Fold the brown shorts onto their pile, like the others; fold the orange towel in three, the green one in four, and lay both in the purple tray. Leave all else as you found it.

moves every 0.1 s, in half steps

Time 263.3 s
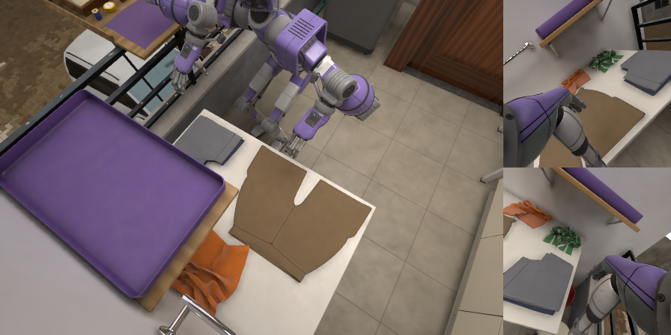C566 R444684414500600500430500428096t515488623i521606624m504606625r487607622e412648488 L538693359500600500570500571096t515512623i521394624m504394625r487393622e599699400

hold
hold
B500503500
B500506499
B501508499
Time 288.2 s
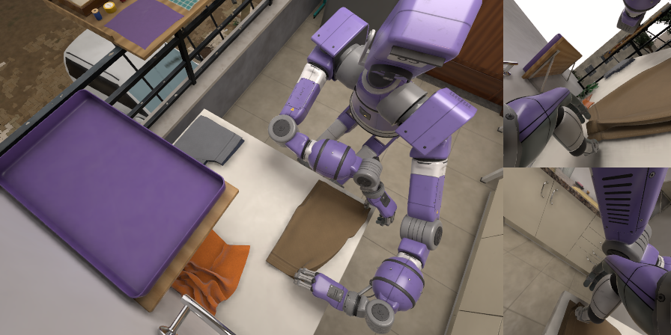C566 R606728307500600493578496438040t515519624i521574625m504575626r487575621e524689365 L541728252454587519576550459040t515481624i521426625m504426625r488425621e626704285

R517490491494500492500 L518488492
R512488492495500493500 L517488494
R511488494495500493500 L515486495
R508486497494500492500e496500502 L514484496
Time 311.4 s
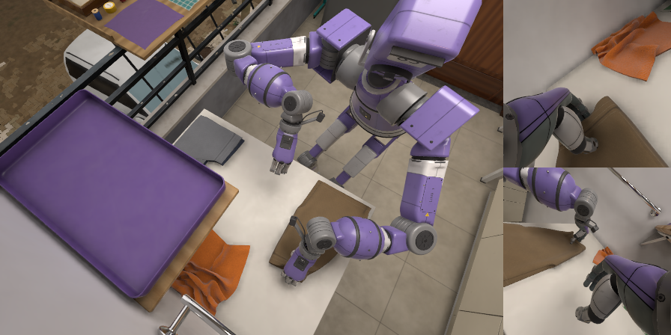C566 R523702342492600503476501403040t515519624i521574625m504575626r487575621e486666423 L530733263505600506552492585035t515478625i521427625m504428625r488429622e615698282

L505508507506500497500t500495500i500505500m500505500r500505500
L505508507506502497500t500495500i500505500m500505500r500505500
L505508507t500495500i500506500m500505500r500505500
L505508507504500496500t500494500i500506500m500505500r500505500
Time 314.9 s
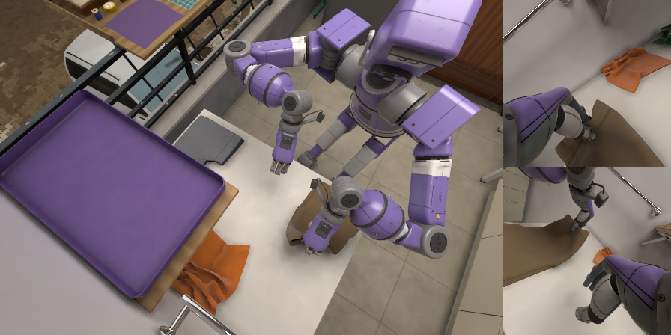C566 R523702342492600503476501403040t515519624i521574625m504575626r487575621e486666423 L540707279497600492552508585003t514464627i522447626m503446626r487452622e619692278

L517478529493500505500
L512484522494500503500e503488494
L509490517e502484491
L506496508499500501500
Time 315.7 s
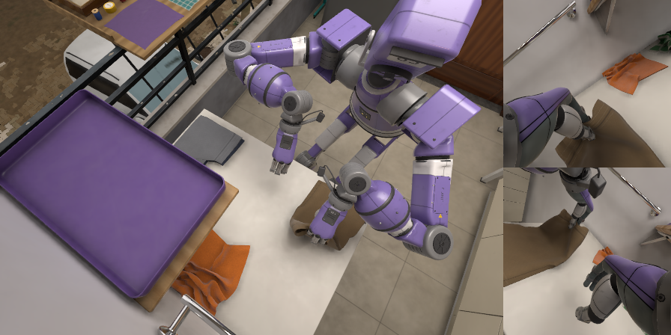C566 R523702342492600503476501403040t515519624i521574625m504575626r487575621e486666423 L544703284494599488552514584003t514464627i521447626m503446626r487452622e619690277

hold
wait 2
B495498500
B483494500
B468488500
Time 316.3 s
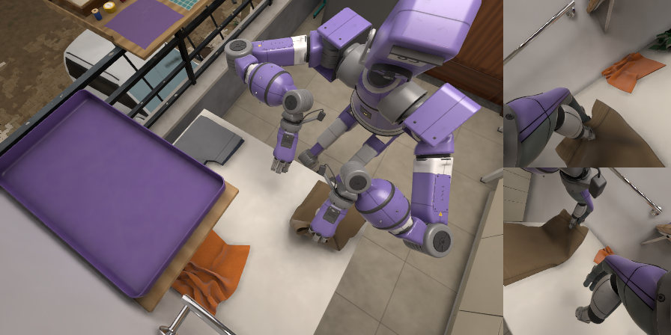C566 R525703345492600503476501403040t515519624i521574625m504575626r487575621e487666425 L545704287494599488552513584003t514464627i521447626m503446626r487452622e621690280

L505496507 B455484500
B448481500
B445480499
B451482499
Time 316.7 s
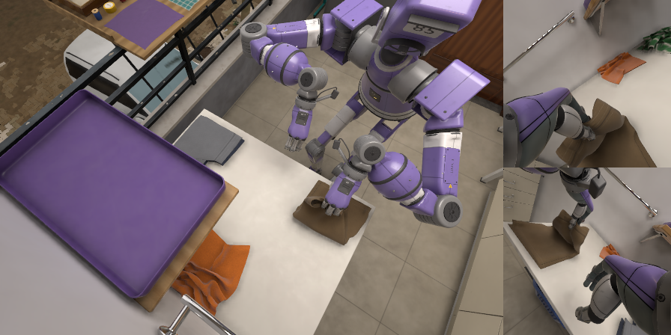C566 R538702366492600503476501403040t515519624i521574625m504575626r487575621e499666444 L558703308494599488552514584003t514464627i521447626m503446626r487452622e632690298

B460486500
B474491500
hold
hold
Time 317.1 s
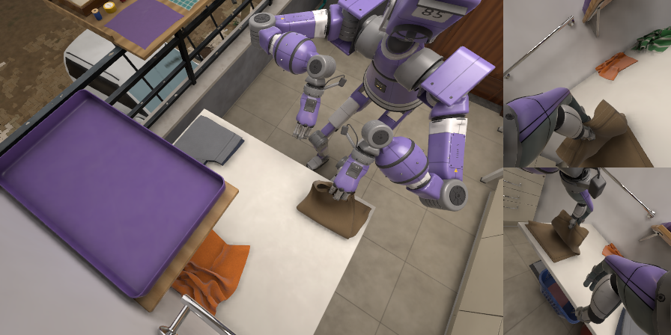C566 R544702375492600502476500403040t515519624i521574625m504575626r487575621e506666455 L564703317493599487552514584002t514464627i521447626m503446626r487452622e639690310

hold
hold
hold
hold
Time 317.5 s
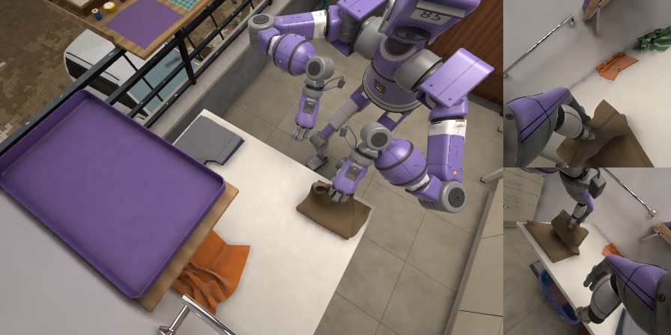C566 R543702374492600503476501403040t515519624i521574625m504575626r487575621e506666455 L563703316494599488552514584002t514464627i521447626m503446626r487452622e639690309

hold
hold
hold
hold
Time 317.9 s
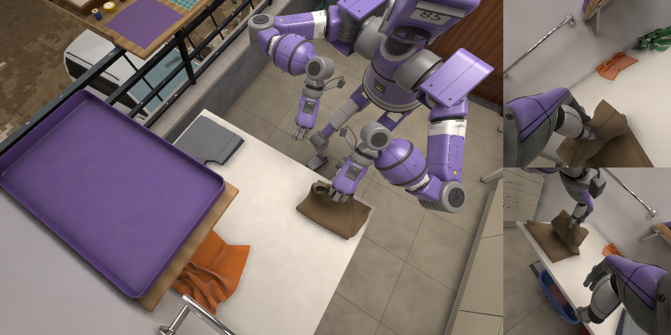C566 R543702374492600503476501403040t515519624i521574625m504575626r487575621e506666455 L563703316494599488552514584002t514464627i521447626m503446627r487452622e639690309

Lm501509496
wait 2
R500502500 L500502500
Re501498501 Le504496501
Re502492504 Le509490502
Re505488507 Le513482506
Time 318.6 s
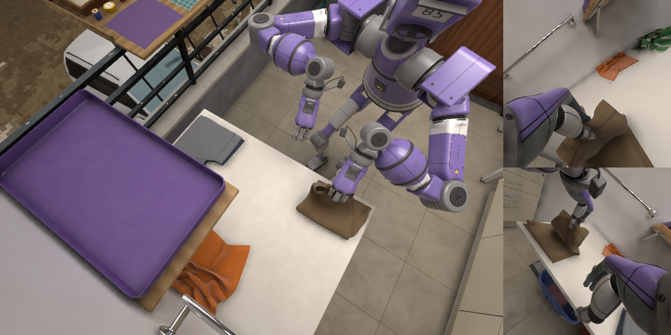C566 R543702374492600503476501403040t515519624i521574625m504575626r487575621e506665455 L563703316494599487552514584002t514464627i521447626m502446627r487452622e640689309

Re506488508 Le515480508
Re506484508 Le517476508
R500504500e508482510 Le517474508
Re508478510 L500502500e518472510
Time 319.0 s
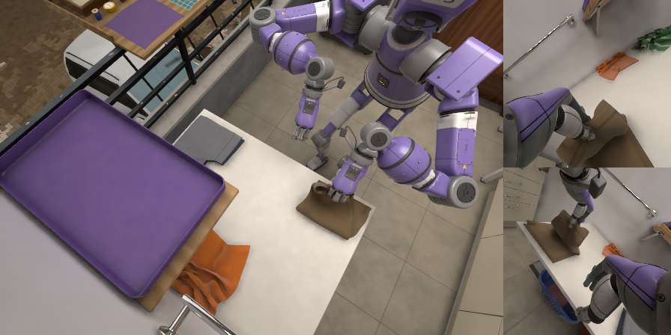C566 R543702373492600503476501403040t515519624i521574625m504575626r487575621e507662457 L563703316494599487552514584002t514464627i521447626m502446627r487452622e643684311

Re509478511 Le518472510
Re510480509 Le516472509
R501500501e509482508 L501500501e513474509
Re507482507 L501498501e510478507
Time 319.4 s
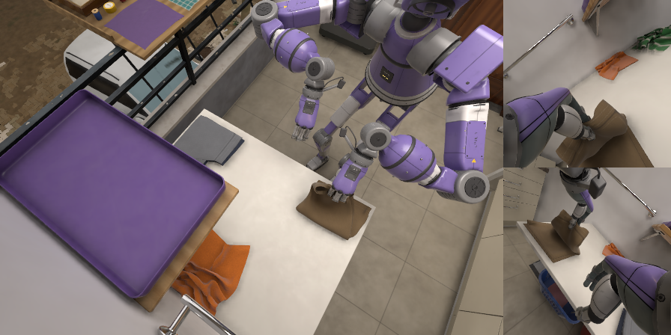C566 R543702374492600503476501403040t515519624i521574625m504575626r487575621e509657458 L563704316494599488552514584002t514464627i521446626m502446627r487452622e646678313

R500498500e506486505 L500496500e506482505
Re503490503 Le504488504
hold
hold
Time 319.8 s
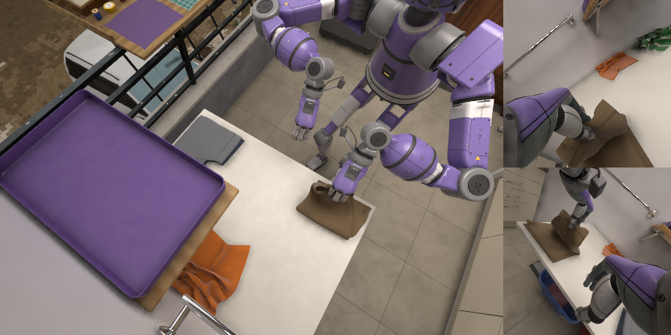C566 R543702374492600503476501403040t515519624i521574625m504575626r487575621e510655459 L563703316494599488552514584002t514464627i521446626m502446627r487452622e647675314

hold
L502500504497500503500
L506506511493500505500
L512514516489500506500
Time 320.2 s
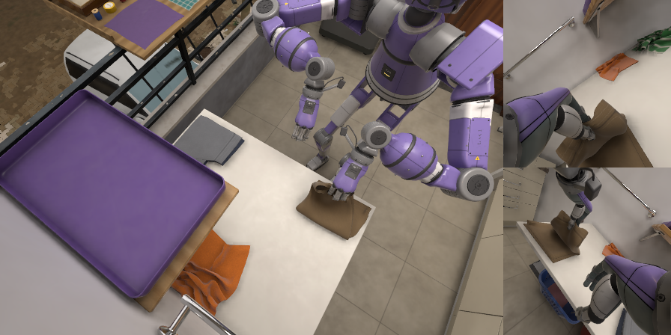C566 R543702374492600503476501403040t515519624i521574625m504575626r487575621e510655459 L563704317492599486552516584002t514464627i521446626m502446627r487452622e648676314

L515518522486500506500
L515524525483500509500
L517530529481500512500
L517534529479500514500
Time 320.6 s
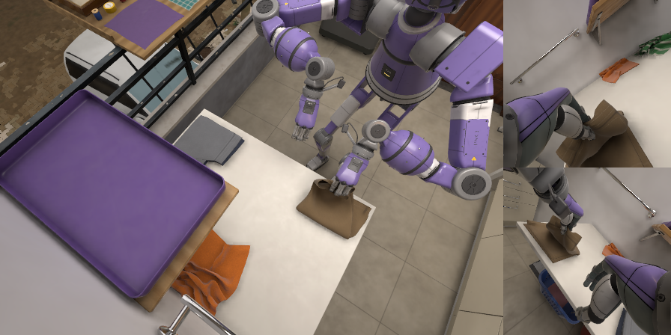C566 R543702374492600503476501403040t515519624i521574625m504575626r487575621e510655459 L567710322485595472550532581002t514464627i521446626m502446627r487452622e651681317

L517534526478498512500
L517536526477498514500
L515534525477500514500
L514534523478502512500e509524519
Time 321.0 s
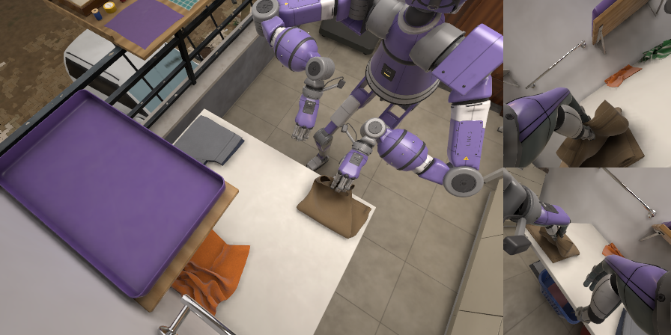C566 R543702374492600503476501403040t515519624i521574625m504575626r487575621e510655459 L570717327476587457546549574002t514464627i521446626m502446627r487452622e655687322

L511528518482500511500e505518515
L508524512486500509500
L503516508490500508500
L502510504
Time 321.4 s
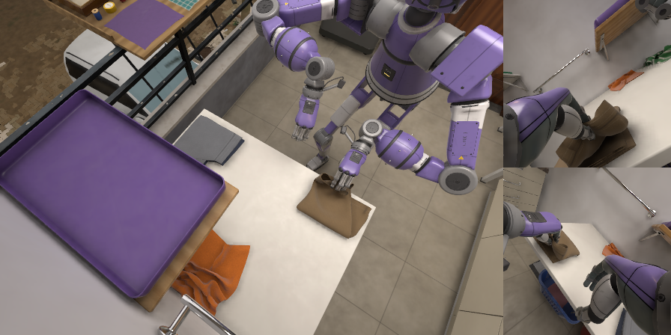C566 R543702374492600503476501403040t515519624i521574625m504575626r487575621e510655459 L571721330471581449542559569002t514463627i521446626m502446627r487452622e656690325

hold
hold
hold
L501502501497500500500
L502504504
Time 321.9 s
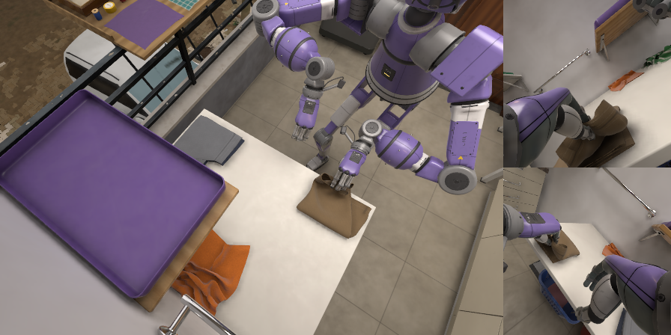C566 R543702374492600503476501403040t515519624i521574625m504575626r487575621e510655459 L572722330470580448542560568002t514463627i521446626m502446627r487452622e656691325

L503510506496500502500
L505512507494500503500
L506516508493500505500
L508516510493500505500
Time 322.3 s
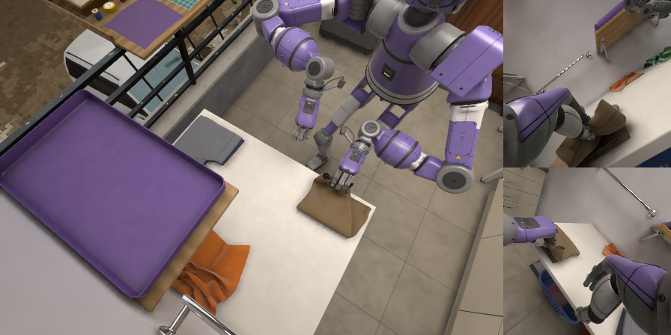C566 R543702374492600503476501403040t515519624i521574625m504575626r487575621e510655459 L572725331469577445541563566002t514463627i521446626m502446627r487452622e656693327

L508516510493500505500
L506514508494500503500
L503512506497500503500
L502508504497500503500
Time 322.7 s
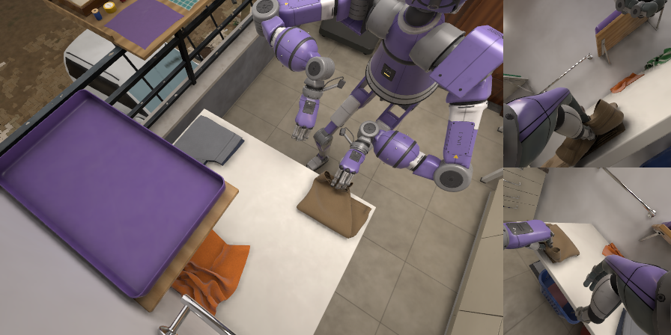C566 R543702374492600503476501403040t515519624i521574625m504575626r487575621e510655459 L573727333466575443539566564002t514463627i521446626m502446627r487452622e657694329

hold
hold
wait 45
L501502501t503474491i499513495m502507496r500499500
L503502506t502488496i500503498m501498498r500491501
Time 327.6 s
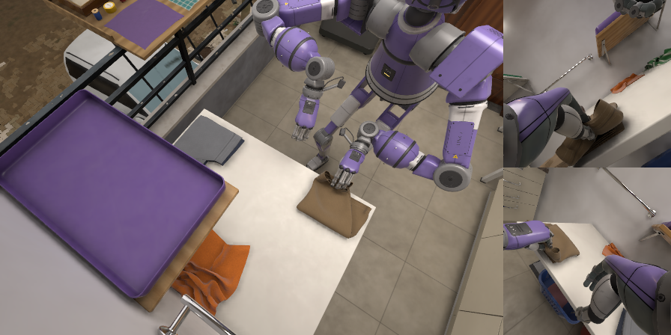C566 R543702374492600503476501403040t515519624i521574625m504575626r487575621e510655459 L573727333466574442539567563002t514463627i521446626m503446627r487452622e657695329

L506504511t501508498i500488500m501489498r498478501
L509504514t501517498i500478499m501477500r499476501
L512508516501500499500t501521498i500478498m501480499r501484499e511512515
L511510518503500497500i500484498r502491499e512516519
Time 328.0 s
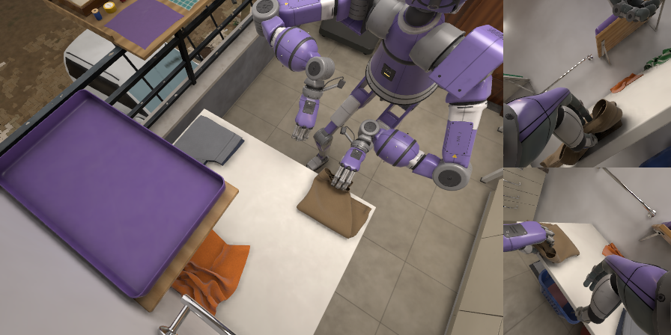C566 R543702374492600503476501403040t515519624i521574625m504575626r487575621e510655459 L575728335467575442539567563034t515477625i521429626m504427626r486429623e658696331

L509510519504498496500t500507499i500495499m500497499r501494499e511516521
L509510519t500501500e509514519
L509512519504500496500t500499500e512514519
L511510518504500496500e512512519
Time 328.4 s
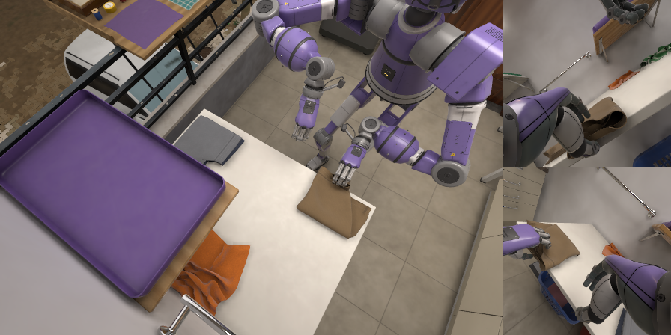C566 R543702374492600503476501403040t515519624i521574625m504575626r487575621e510655459 L577731340469577444541564565045t515484624i521423625m504423625r487423622e660700335

L509506519507498495500e509512519
L509502519508496494500e505514521
L510502522509496490500e503518524
L507498522509494487500e500518527
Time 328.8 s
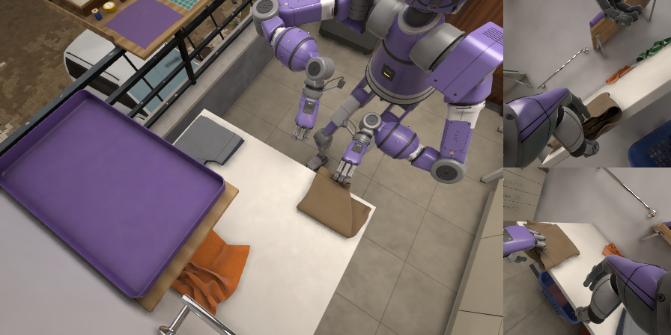C566 R543702374492600503476501403040t515519624i521574625m504575626r487575621e510655459 L580732344474581448542558570045t515483624i521423625m504423625r487423622e662703339

L504498522512492487500e496522534
L502498518513492485500e495524538
L496496513516492482500e492526539
L490490508520494481500e485522538
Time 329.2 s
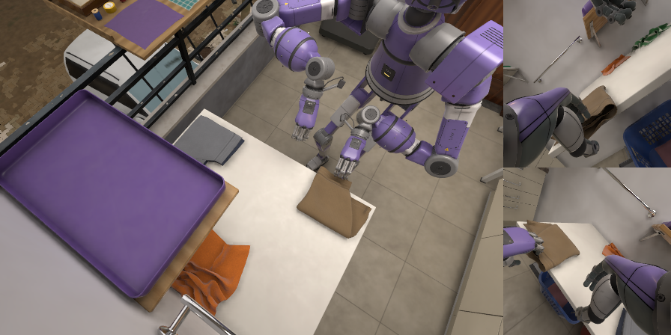C566 R543702374492600503476501403040t515519624i521574625m504575626r487575621e510655459 L581732348487588455544546577045t515483624i521423625m504423625r487423622e661707347

L487484505522496482500e479522535
L487478502520496483500e473522535
L489476501519496485500e468520538
L489476501519496485500e465518539
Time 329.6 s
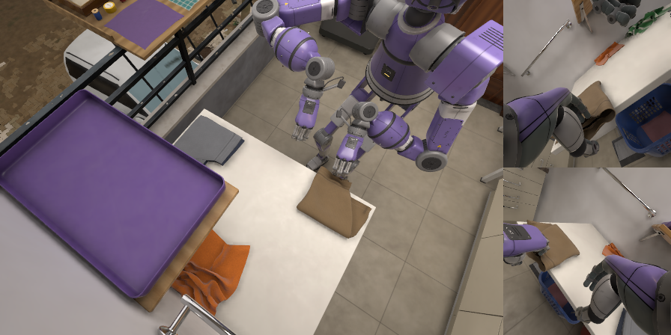C566 R543702374492600503476501403040t515519624i521574625m504575626r487575621e510655459 L578728349500595470546527585045t515483624i521423625m504424625r487423622e655712355

L493476499519498485500e465516539
L493474496518498486500e464516540
L494476495515502489500e469512540
L495478490513504495500e478510534
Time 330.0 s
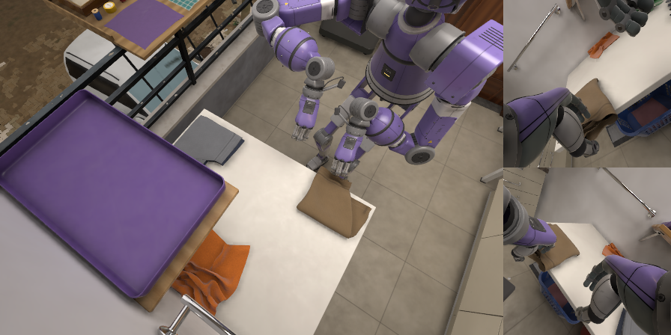C566 R543702374492600503476501403040t515519624i521574625m504575626r487575621e510655459 L577723349509598482547511587045t515483624i521423625m504424625r487423622e648715363

L495478487511504497500e480508531
L495478485510504498500e477506528
L494480483510506498500e474504528
L495484482510506498500e473504527
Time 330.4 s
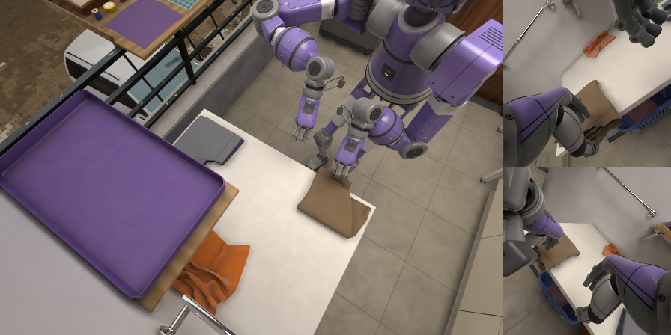C566 R543702374492600503476501403040t515519624i521574625m504575626r487575621e510655459 L576718346511599490551503586045t515483624i521423625m504424625r487423622e643716369

L493484481508504497500e469502526
L495484479507504498500e467500527
L495486479507504498500e466500526
L496488478507504498500e464498524
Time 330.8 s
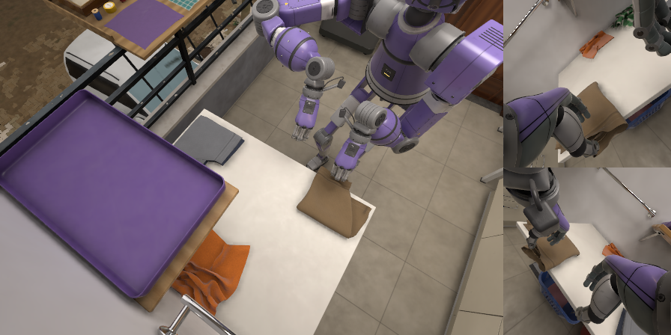C566 R543702374492600503476501403040t515519624i521574625m504575626r487575621e510655459 L575715342512599497553496584045t515483624i521423625m504424625r487423622e636717375

L496490480507502498500e467496521
L498490485506502500500e470496518
L498494487504502498500e478498512
L501496490e483498509
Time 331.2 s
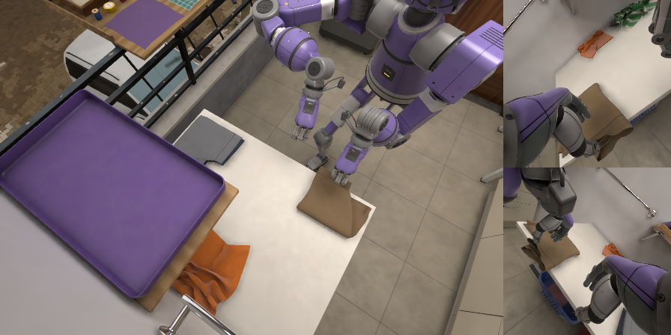C566 R543702374492600503476501403040t515519624i521574625m504575626r487575621e510655459 L575713339513599501555492583045t515483624i521423625m504424625r487423622e630716379

L500498494
hold
L500500500500500500500
hold
R499500499t500497500i500503500m500503500r500503500 L501500499t500502500i500498500m500498500r500498500
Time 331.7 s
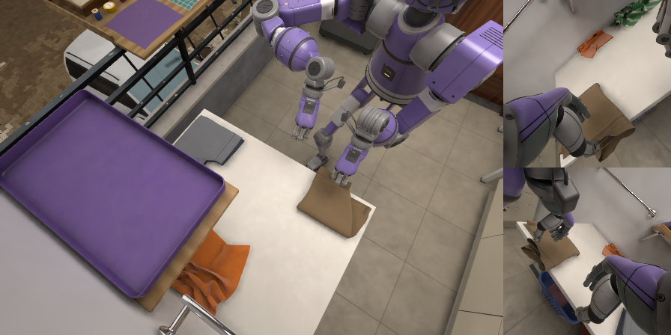C566 R543702374492600503476501403040t515519624i521574625m504575626r487575621e510655459 L575713338513599501555491583045t515483624i521423625m504423625r487423622e629716379

R499500489t500496500i500504500m500504500r500504500 L501498490
R500500476500502497500 L502498480500500503500e506498478
R501502460498502496500 L504498466e512498463
R500504446497502494500 L506496454500500503500e511498461
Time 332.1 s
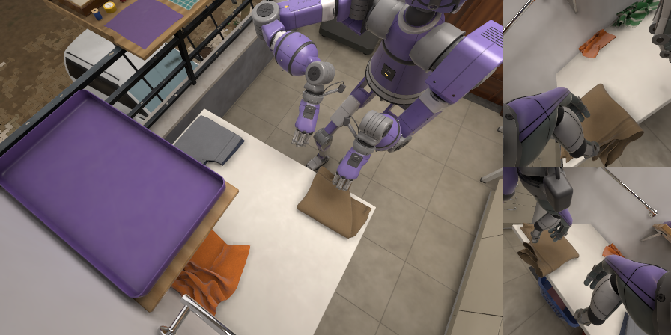C566 R543702367494600502475501403048t515515624i521578625m504579626r487579621e510656455 L575713333512599501555492583048t515485624i521422625m504422625r487421622e630716375

R500508435497504492500 L506496446500500506500
R499510426497504492500 L506498440500500506500
R502512423497504492500 L504498439500500506500e515494451
R502514421497504492500 L503498438499500504500e528490433
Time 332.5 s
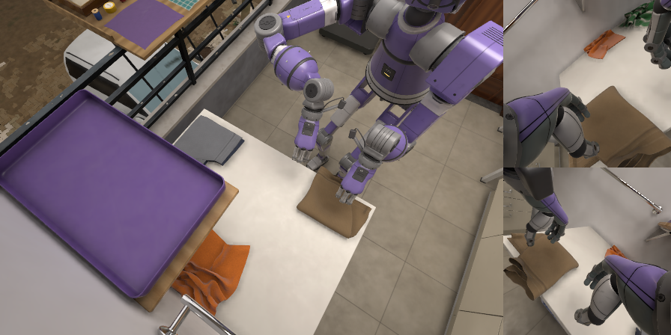C566 R543705352501600501472501404048t515515624i521578625m504579626r487579621e512658443 L576712321509600502555494583048t515485624i521422625m504422625r487421622e631715367

R500516422495504490500 L503498438499500504500e533488433
R501518425494504492500 L503498440499500507500e530486443
R501520425495504493500 L500502443499500507500e527488452
R501522425495504493500 L499504445500500506500e517488464
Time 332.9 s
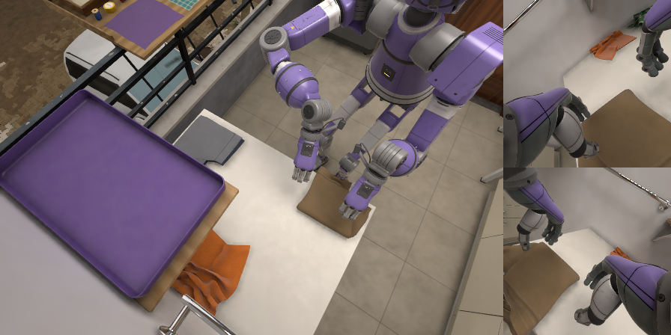C566 R544709336507600498470500405048t515515624i521578625m504579626r487579621e517661431 L576712308505600501556496583048t515485624i521422625m504422625r487421622e638712354

R501524428495506493500 L496510448500500506500e509492478
R499528429497506494500 L496518448500500506500
R501534431497506494500 L495526449500500506500
R502536432497504494500 L495528452499500504500
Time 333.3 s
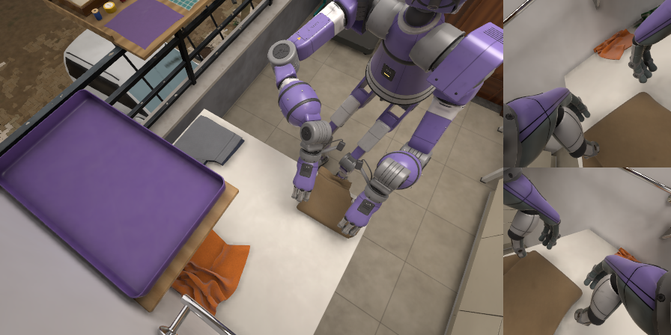C566 R544715321512599496466501406048t515515624i521578625m504579626r487579621e524665419 L575716297501600502556498583048t515485624i521422625m504422625r487421622e639710350

R501536439497504494500 L495528458499500504500
R500532449497504497500 L494526465
R501526463497504497500 L495520476499500504500
R500518473 L496516483
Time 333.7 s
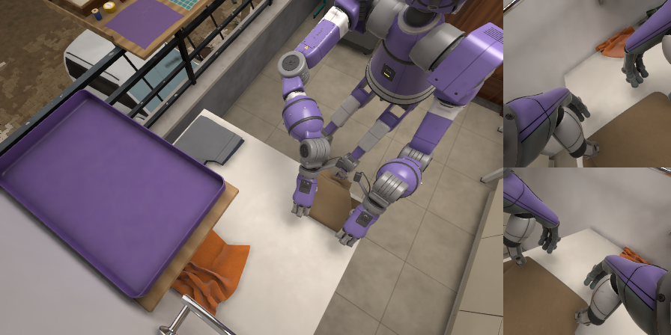C566 R545721310515599495464501407048t515515624i521578625m504579626r487579621e532668410 L574721290499600501556500583048t515485624i521422625m504422625r487421622e640710349

R498508487 L498508490
hold
hold
R500500500
Rt500501500m500499500r500498500 Lt500498500i500502500m500502500r500502500
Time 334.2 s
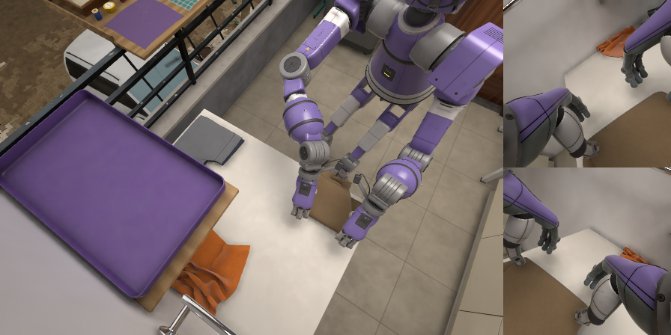C566 R544722309514599494463500407048t515515624i521578625m504579626r487579621e533668409 L574722290498600501556500583048t515485624i521422625m504422625r487421622e640710349

R500502500t500506500i500497500m500498500 L501502501501498499500t500495500m500501500
R501506501501502499500t500502500i500498500 L502506504t500498500m500502500
R503510503504502498500t500504500i500498500 L502510507504500498500t500496500i500502500
R506512503t500499500 L503512508506500497500t500501500i500501500
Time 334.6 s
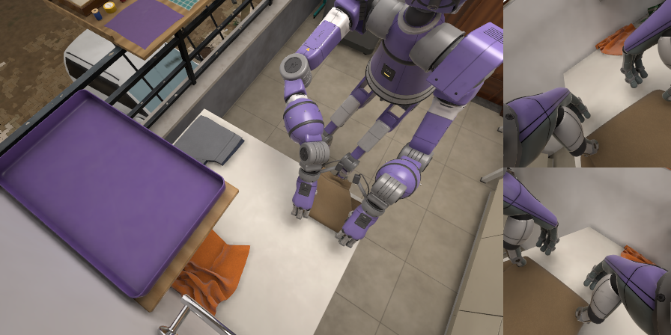C566 R545723310515599495463501407043t515519624i521576625m504577626r487577621e534668409 L574723290499600503555498583043t515482624i521424625m504423625r487423622e640710350

R504516504504502498500 L505516507508498494500
R503518503506502497500t500498500 L505518507508498494500
R501520501507502498500i500501500 L503520506507498495500
R503520500504500498500e508498491 L502522504506498497500
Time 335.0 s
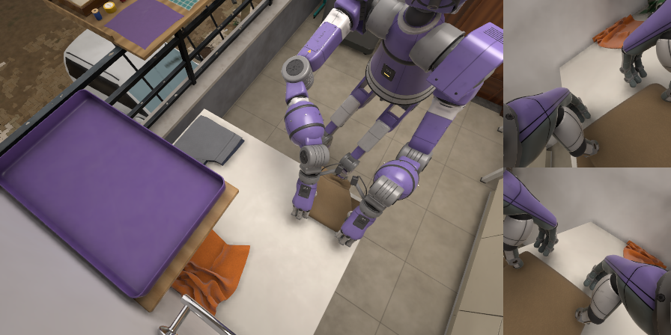C566 R546727310517599500461506408044t515517624i521576625m504577626r487577621e536669408 L575727292503600509554491584044t515482624i521424625m504424625r487423622e639710350

R501520501503500500500 L501522501504500498500
R500518500 L501520501
R501520501 L501520501
R501516501 L500518500
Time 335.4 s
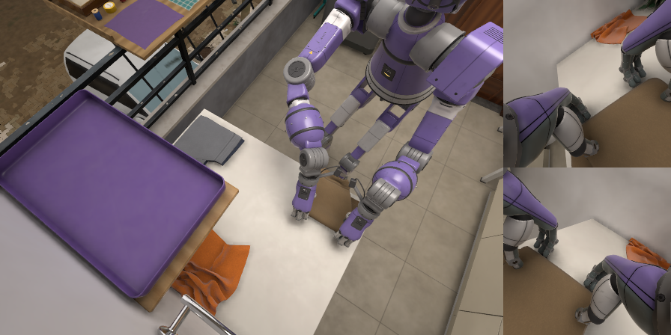C566 R546731310517599500462507408044t515517624i521577625m504577626r487577621e537670407 L575731293504599510554490583044t515482624i521424625m504424625r487423622e640710351

R500512500 L500514500
R500510500 L500508500
L500504500
hold
L500502500
hold
Rt500502501i500497500m500497500r500498500 Lt500498500i500502500m500502500r500503500
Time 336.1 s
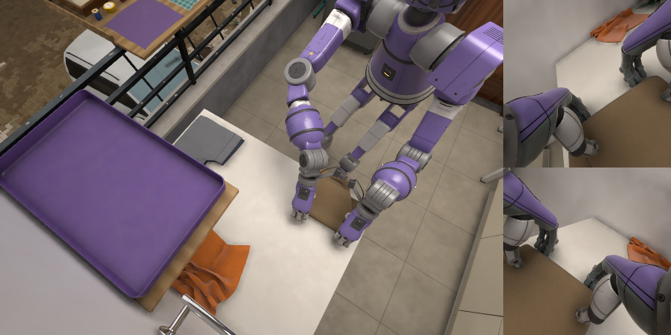C566 R546733311517599500462507408044t515518624i521577625m504577626r487577621e538671407 L575733292504599510554490583043t515482624i521424625m504424625r487423622e640711352

R500502503501500499500t500504500i500495500m500494500r500495500 L501502501501500499500t500496500i500504500m500504500r500506500
R502502504503500500500t500504500i500495500 L504504504503500497500t500496500m500504500
R503502506504500501500t500505500i500495500m500494500r500495500 L503504506503500497500t500496500i500504500m500504500r500506500
R504504504504500501500i500495500m500494500r500496500 L503504506503500497500t500496500i500504500m500504500r500506500
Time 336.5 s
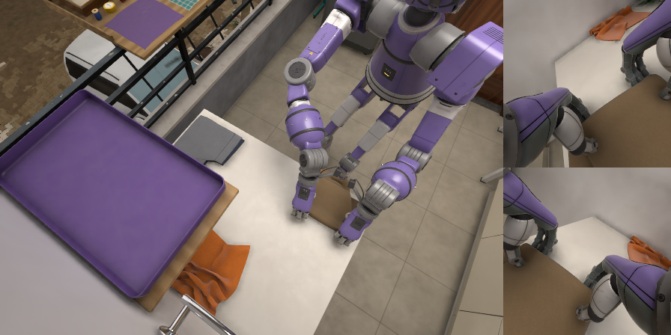C566 R546733311517599502462508408035t516521624i521572625m504571626r487572621e537671407 L576733293505599511554488583037t515479624i521428625m504427625r487428622e640711351

R503504506504500498500t499504500i500495500m500494500r500496500 L503504506504500498500m500504500r500506500
R502504504504500498500t500504500i500495500m500494500r500496500 L503504506t500497500i500504500m500504500r500506500
R502504504504500498500t500504500i500494500m500494500r500496500 L504504504503500497500t500497500i500504500m500504500r500506500
R503504506504500498500t500504500i500494500m500494500r500496500 L504504504503500497500t500497500i500504500m500504500r500506500
